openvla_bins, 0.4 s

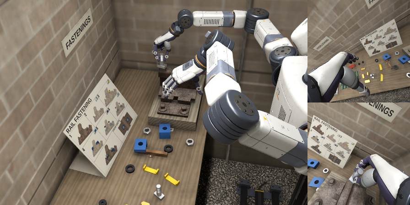R 39 -216 1581, 0 88 47, -97 -11 21, 14, tips 15 31 125, 24 60 126, 6 61 125, -10 43 56, -22 42 51. L 103 -38 1120, 6 75 66, 100 0 -8, 96, tips 15 12 123, 21 -106 124, 4 -106 125, -13 -107 122, -28 -104 102. Base. Camera 1223, -6 -75 -66

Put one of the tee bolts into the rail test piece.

178 100 190 126 108 109 1 128 128 128 128 128 128 128 128 128 128 128 128 128 128 128 128 128 128 128 128 128 255 128 128 128 128 128 128 128 128 128 128 128 128 128 128 128 128 128 128
